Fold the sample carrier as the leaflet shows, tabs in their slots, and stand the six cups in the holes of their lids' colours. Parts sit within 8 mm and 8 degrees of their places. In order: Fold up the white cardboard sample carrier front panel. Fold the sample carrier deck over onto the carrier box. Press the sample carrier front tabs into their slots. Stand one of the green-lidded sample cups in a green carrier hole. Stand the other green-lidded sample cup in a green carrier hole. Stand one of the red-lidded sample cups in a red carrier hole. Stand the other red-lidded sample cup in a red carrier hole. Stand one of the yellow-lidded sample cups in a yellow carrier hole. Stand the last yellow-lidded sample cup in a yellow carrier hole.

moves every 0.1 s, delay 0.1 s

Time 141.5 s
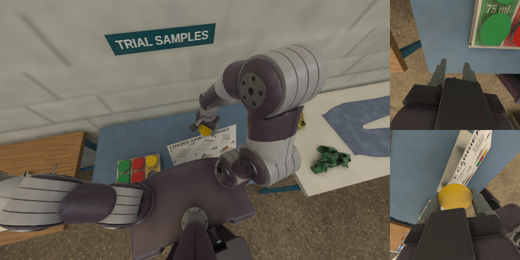C562 R509648325502600501584499445074e530536288 L365704254500600500600500505042e381579252

R452500476
R452499475
R452499475
R452499475
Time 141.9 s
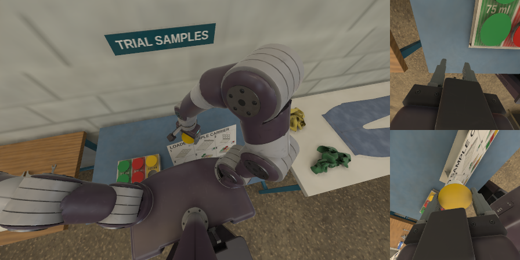C562 R488648315501600501584499445074e522537288 L365704254500600500600500505042e381579252

R453499475
R452499475
R452499475
R452499475
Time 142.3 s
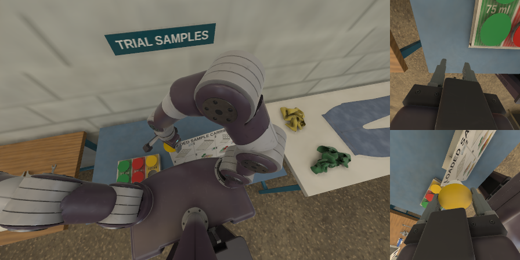C562 R468648304501600501584499445074e511539286 L365704254500600500600500505042e382579252

R453499475
R452501475
R452504476
R455512477
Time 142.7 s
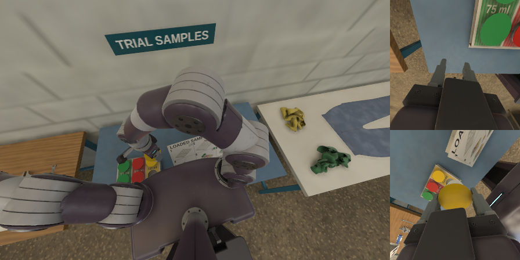C562 R450649295501600501584499445074e501543285 L365704254500600500600500505042e382579252

R460522479
R469534484
R479544489
R489549494
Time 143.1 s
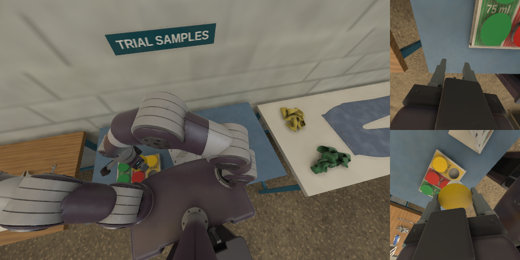C562 R433664287501600501584499445074e482557282 L365704254500600500600500505042e382579252

R496548497
R500530499
R501510499
hold
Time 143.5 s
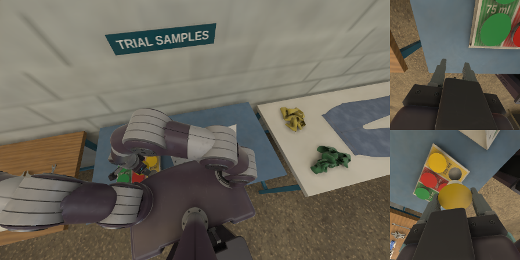C562 R432677286500600500584500445074e476565282 L365704254500600500600500505042e382579252

hold
hold
hold
R501521500
R501544500
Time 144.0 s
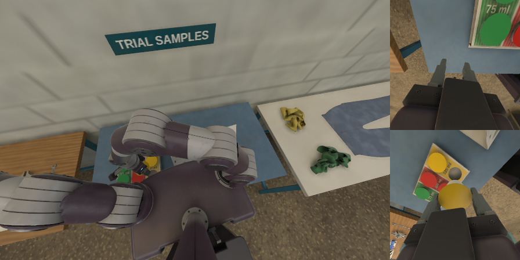C562 R432678286500600500584500445074e474568282 L365704254500600500600500505042e382579252

R501551500
R500547500
R501538500
R502528500
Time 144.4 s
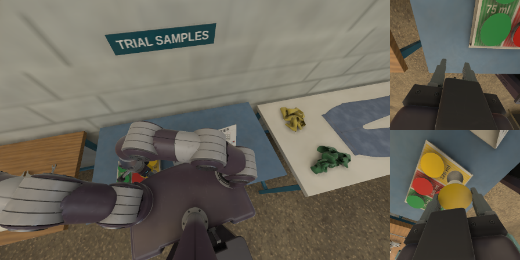C562 R432700286501600500584499445074e467583282 L365704254500600500600500505042e382579252

R502515500
hold
hold
hold
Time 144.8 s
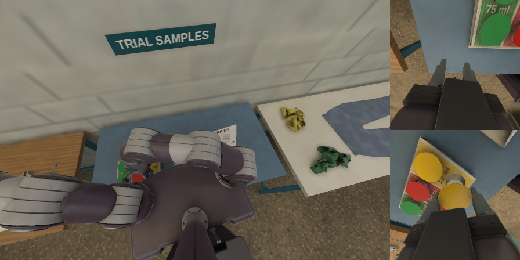C562 R432705286500600500584500445074e466587283 L365704254500600500600500505042e382579252

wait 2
R502509498
R502518497
R502521498
R502520499
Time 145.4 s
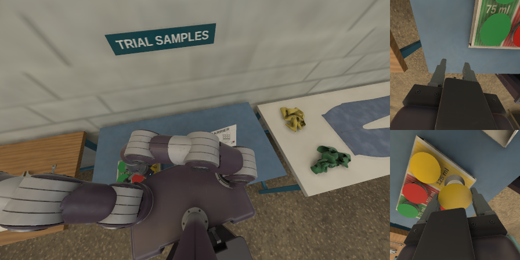C562 R432711285501600500584500445074e464592282 L365704254500600500600500505042e382579252

R501519500
R501519500
R501516500
R501512500
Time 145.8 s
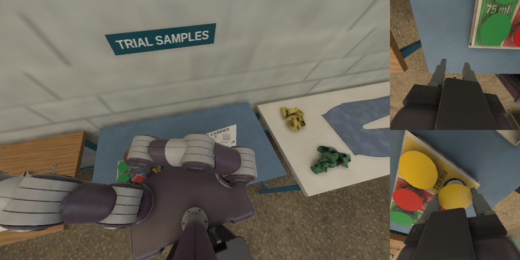C562 R432720285501600500584500445074e463600282 L365704254500600500600500505042e382579252

R502506500
R502501499500500501511
R501499499
hold
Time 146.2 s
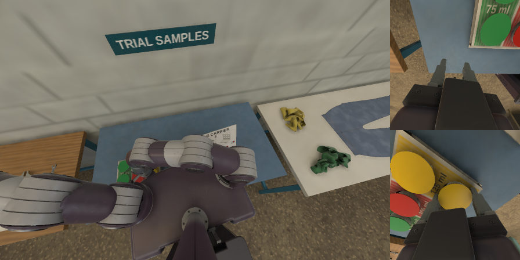C562 R433722285500600500584500445085e463601282 L365704254500600500600500505042e382579252

hold
hold
hold
R501483500
R504467502
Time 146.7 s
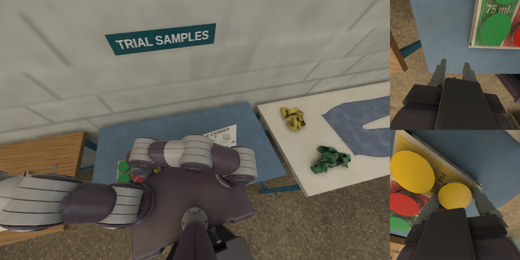C562 R432720285500600500584501445085e463599282 L365704254500600500600500505042e382579252

R513462508
R523465514500500499509
R527475517
R525486516
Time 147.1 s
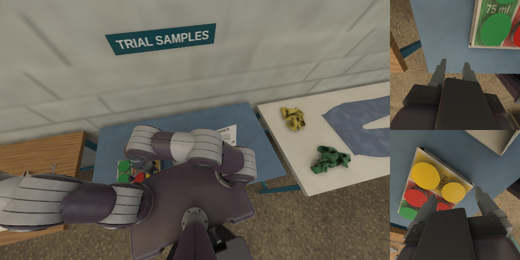C562 R440706290499600500584501445094e468584286 L365704254500600500600500505042e382579252

R516494509
hold
R502499500
hold
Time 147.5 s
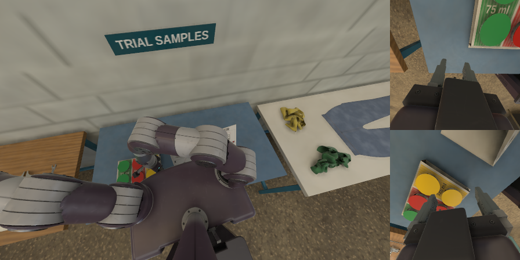C562 R443704292500600500584500445094e470582288 L365704254500600500600500505042e382579252

hold
hold
hold
R502500500
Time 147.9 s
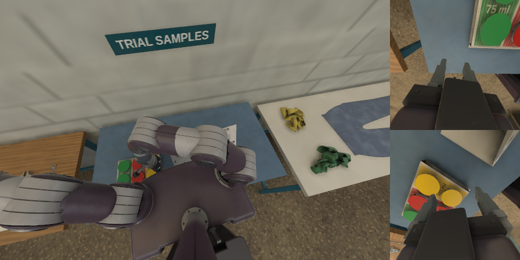C562 R444704292500600500584500445094e470582288 L365704254500600500600500505042e382579252

R502500500
R502499500
hold
hold
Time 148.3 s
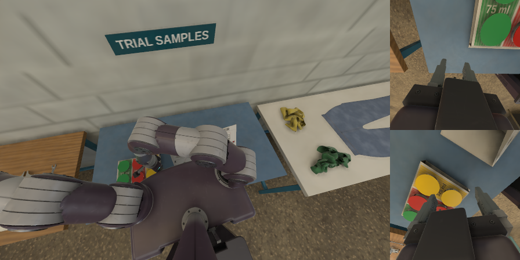C562 R444704293500600500584500445094e470582288 L365704254500600500600500505042e382579252

hold
hold
hold
hold
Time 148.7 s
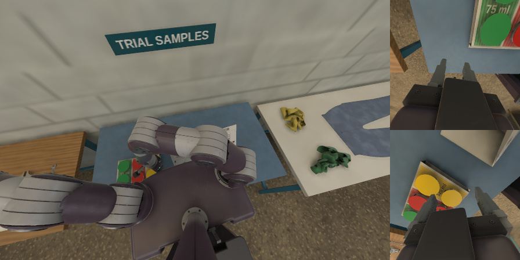C562 R444704293500600500584500445094e470582288 L365704254500600500600500505042e382579252

done
